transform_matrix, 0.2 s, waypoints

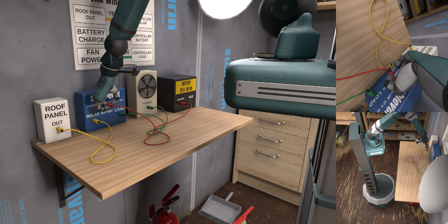R 620 -43 101, 23 -60 -76, 34 79 -52, 3, tips 19 33 107, 18 57 109, 6 45 63. Base. Camera 32 614 322, 44 -85 -27, -89 -46 1
matrix: -0.912 0.338 0.232 0.620 0.138 0.786 -0.602 -0.043 -0.386 -0.517 -0.764 0.101; gripper: 0.003; thumb: 0.019 0.033 0.107; index: 0.018 0.057 0.109; middle: 0.006 0.045 0.063
base: 0.000 0.000 0.000

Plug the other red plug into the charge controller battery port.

matrix: -0.826 0.530 0.192 0.603 0.339 0.740 -0.582 -0.052 -0.450 -0.415 -0.790 0.092; gripper: 0.000; thumb: 0.020 0.053 0.095; index: 0.023 0.039 0.096
